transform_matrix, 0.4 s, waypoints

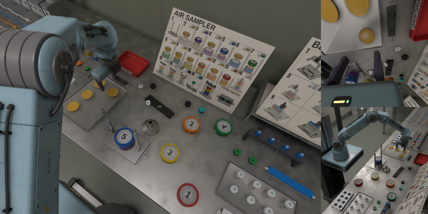R 591 288 101, 0 0 -100, 100 0 0, 64. Base. Camera 285 -125 664, 45 26 -86, 55 -83 4
matrix: -0.004 1.000 0.000 0.591 1.000 0.004 -0.004 0.288 -0.004 0.000 -1.000 0.101; gripper: 0.064
base: 0.000 0.000 0.000

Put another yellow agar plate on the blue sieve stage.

matrix: -0.005 1.000 0.004 0.597 1.000 0.005 -0.001 0.297 -0.001 0.004 -1.000 0.029
